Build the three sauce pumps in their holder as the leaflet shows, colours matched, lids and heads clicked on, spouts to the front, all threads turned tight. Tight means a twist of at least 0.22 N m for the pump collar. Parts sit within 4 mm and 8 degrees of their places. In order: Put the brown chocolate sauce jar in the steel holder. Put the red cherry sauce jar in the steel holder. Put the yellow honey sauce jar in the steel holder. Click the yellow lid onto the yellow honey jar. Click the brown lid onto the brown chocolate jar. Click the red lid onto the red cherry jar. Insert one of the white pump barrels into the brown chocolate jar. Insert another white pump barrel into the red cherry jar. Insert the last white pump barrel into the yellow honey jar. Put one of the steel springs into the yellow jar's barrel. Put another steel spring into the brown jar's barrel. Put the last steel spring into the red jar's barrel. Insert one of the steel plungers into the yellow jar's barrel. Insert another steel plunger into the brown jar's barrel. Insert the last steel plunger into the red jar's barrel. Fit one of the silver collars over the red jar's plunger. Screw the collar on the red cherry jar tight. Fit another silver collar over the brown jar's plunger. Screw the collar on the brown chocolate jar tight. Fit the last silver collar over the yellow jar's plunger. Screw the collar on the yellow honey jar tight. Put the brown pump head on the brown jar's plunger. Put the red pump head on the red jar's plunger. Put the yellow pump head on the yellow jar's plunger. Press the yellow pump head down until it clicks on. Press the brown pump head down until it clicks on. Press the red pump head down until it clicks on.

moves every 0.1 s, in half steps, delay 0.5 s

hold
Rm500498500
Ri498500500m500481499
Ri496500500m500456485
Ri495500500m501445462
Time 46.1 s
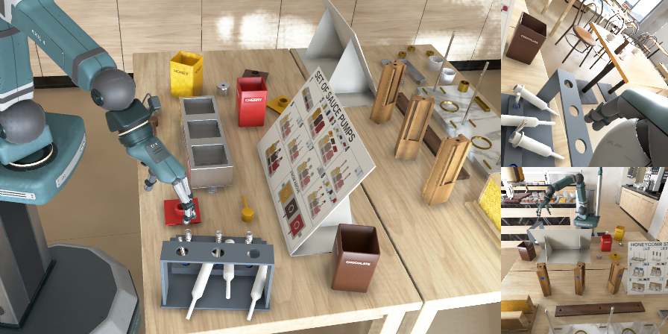C540 R476677433501600501577500436096t515488623i521606624m504606625e384606503

Rm502459456
Ri498500500m502483469
hold
Rm500499494
Rm500500496
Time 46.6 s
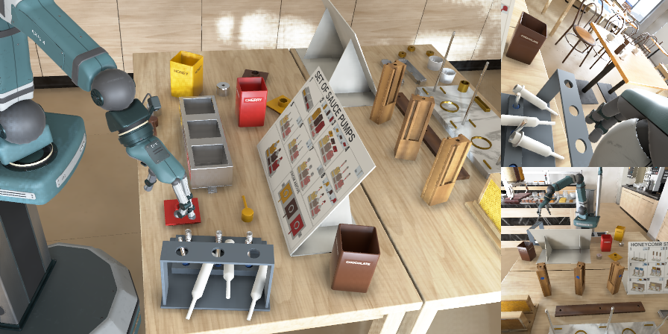C540 R476677433501600501577500436085t515488623i518605624m504572617e384606503

R500498500m500500497
R500494500e500494500
R500486500e500486500
R500478500e500478500
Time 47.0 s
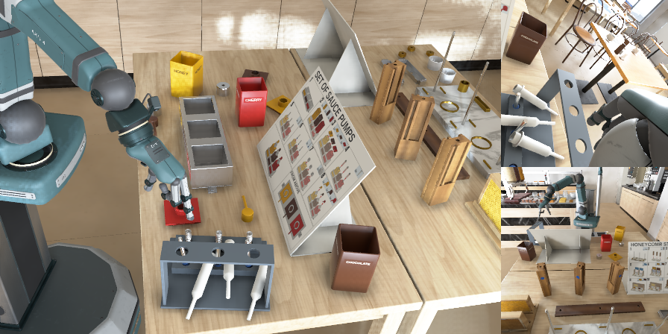C540 R476677433501600501577500436072t515488623i516605624m506544578e384606503

R500472500e500472500
R500468500e500466500
R500460500e500460500
R500454500e500456500
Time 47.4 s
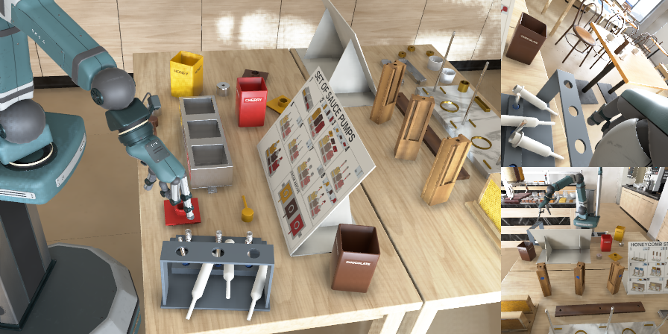C540 R476676433500600501577500436072t515488623i516605624m506544575e384605503

R500448500e498454501
R500446500e498454501
R500448500e500456500
R500454500e500456500
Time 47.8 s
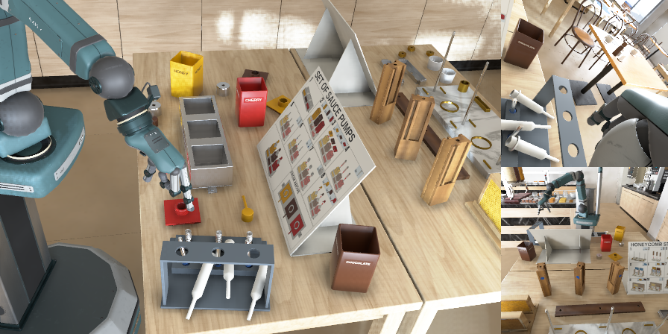C540 R476670433501600501577500436072t515488623i516605624m506544575e384600503

R500458500e500456500
R500456500e500456500
R500458500e500456500
R500456500e500456500
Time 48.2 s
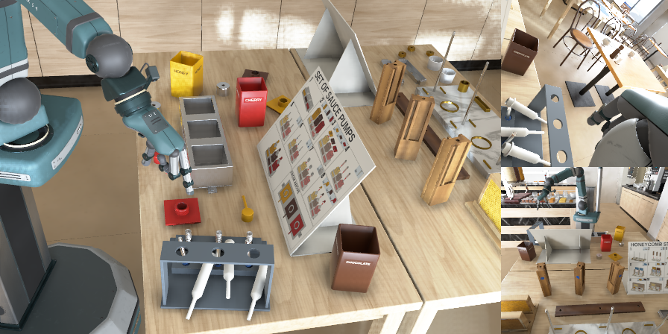C540 R476659433500600501577500436072t515488623i516605624m506544575e384591503

R500456500e500456500
R500456500e500456500
R500456500e500456500
R500458500e502456499
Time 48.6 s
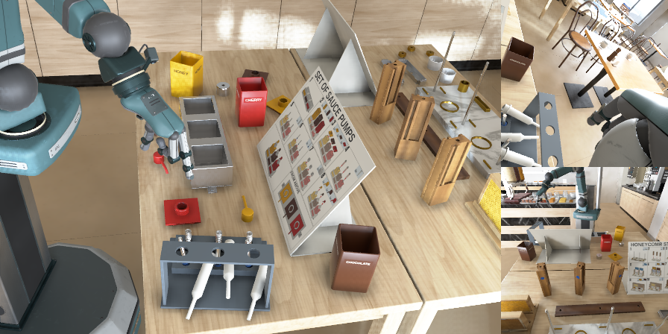C540 R476650433501600501577500436072t515488623i516605624m506544575e384581503

R502454499e500456500
R500456500e500456500
R500456500e500456500
R500458500e500456500
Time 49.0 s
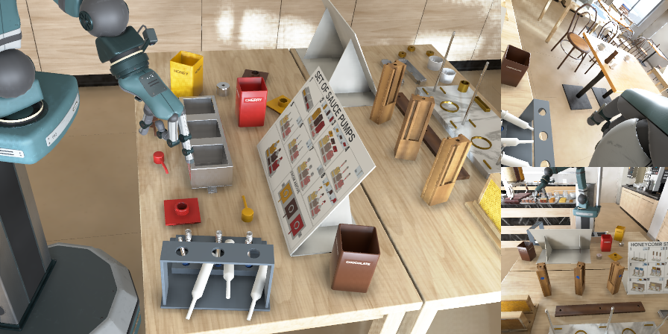C540 R476641433501600501577500436072t515488623i516605624m506544575e384572503

R500456500e500456500
R500456500e500456500
R500456500e500456500
R500458500e500456500
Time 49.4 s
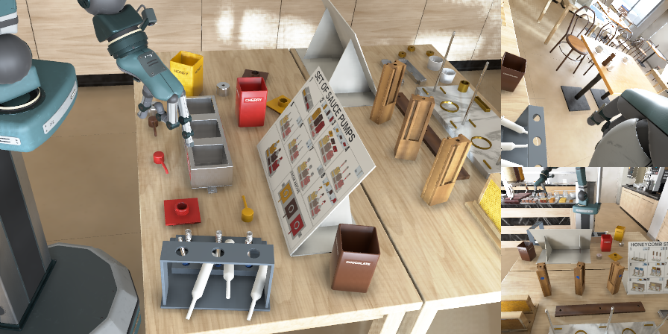C540 R476632433500600501577500436072t515488623i516605624m506544575e384563503

R500456500e500456500
R500456500e500456500
R500454500e500456500
R500458500e500456500
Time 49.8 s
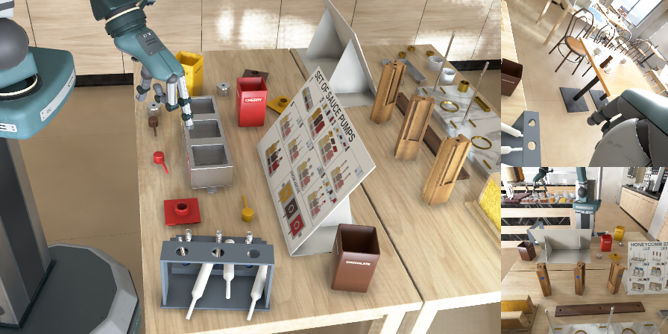C540 R476623433501600501577500436072t515488623i516605624m506544575e384554503

R500456500e500456500
R500456500e500456500
R500454500e500456500
R500456500e500456500
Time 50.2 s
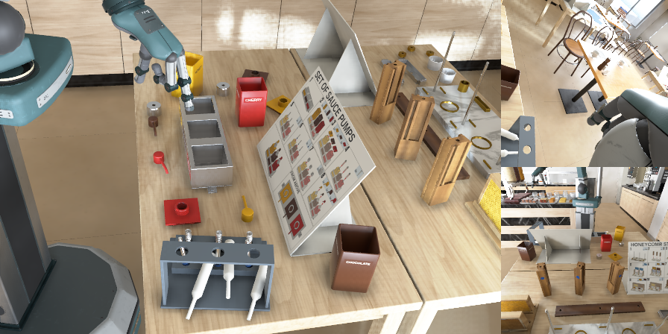C540 R476614433501600501577500436072t515488623i516605624m506544575e384545503

R500458500e500456500
R500456500e500456500
R500454500e500456500
R500456500e500456500
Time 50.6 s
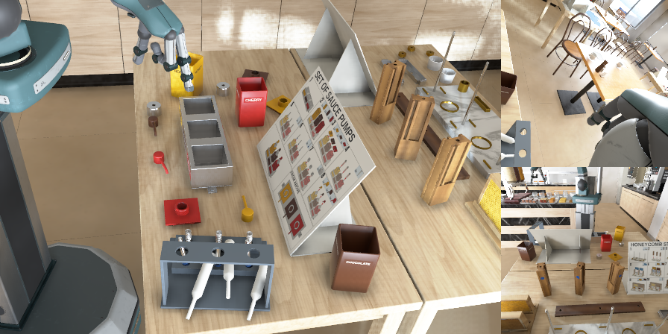C540 R476605433501600501577500436072t515488623i516605624m506544575e384536503

R500456500e500456500
R500458500e500456500
R500458500e500456500
R500460500e502456499
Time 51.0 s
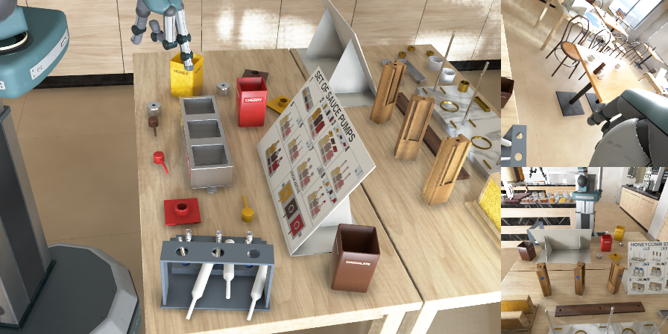C540 R476596433501600501577500436072t515488623i516605624m506544575e384527503

R500462500e502456499
R500468500e502456499
R500474500e502466499
R500480500e502478499
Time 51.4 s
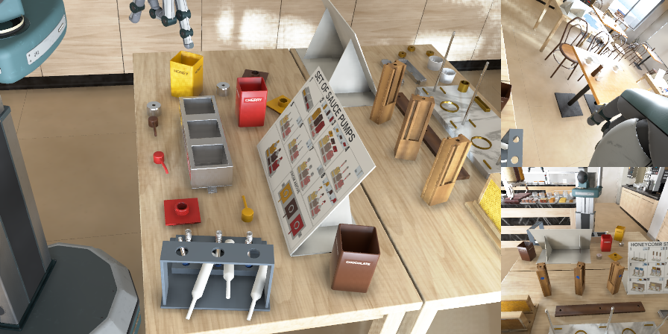C540 R476587433501600501577500436072t515488623i516605624m506544575e384518503

R500488500e500490500
hold
hold
hold
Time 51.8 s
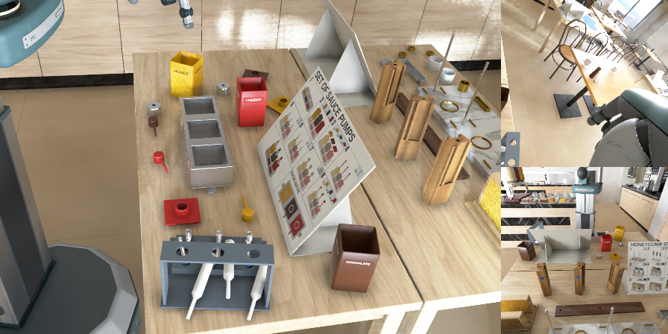C540 R476579433501600501577500436072t515488623i516605624m506544575e384509503

R500494500
R500480500e500482500
R500464500e500464500
R499450498e500454500
R499448498e498456501
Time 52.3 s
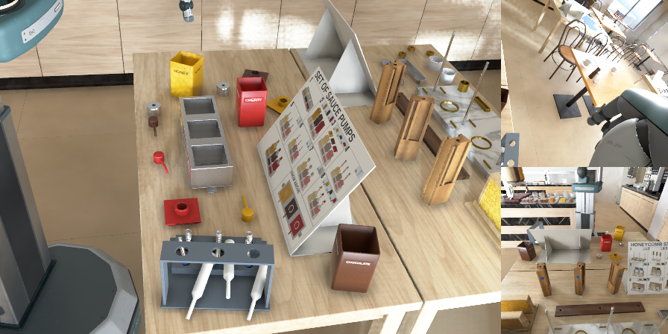C540 R476577433501600501577500436072t515488623i516605624m506544575e384506503

R500450500e498456501
R500454500e500456500
R500456500e500456500
R500460500e502456499
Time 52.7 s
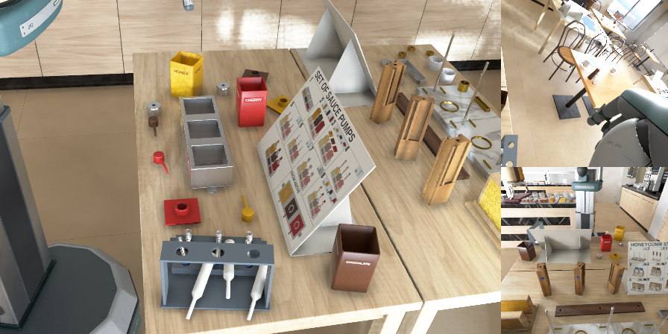C540 R476572433501600501577500436072t515488623i516605624m506544575e384502503

R500472500e503462497
R500490500
hold
hold
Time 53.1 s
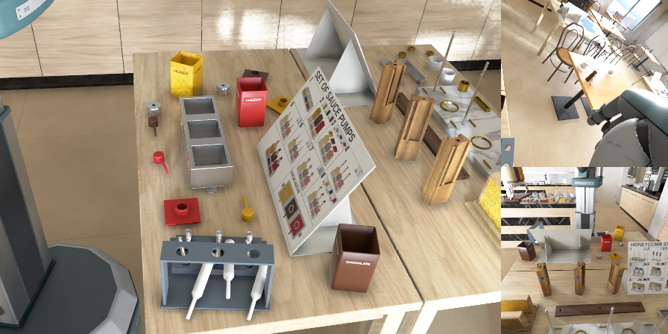C540 R476562433500600501577500436072t515488623i516605624m506544575e384493503

hold
R500498500
B502500500
B512500500
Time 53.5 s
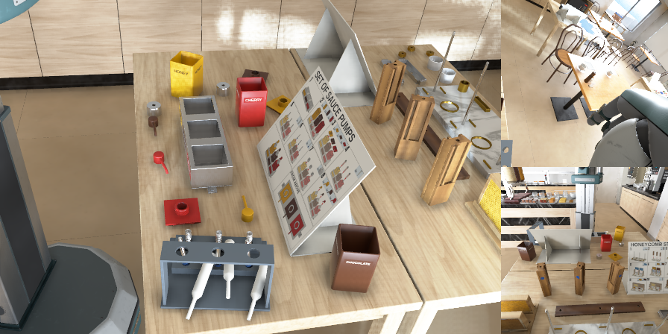C540 R476558433500600501577500436072t515488623i516605624m506544575e384486503

B527500500
B543500500
B553500501
B559500501
B558500501
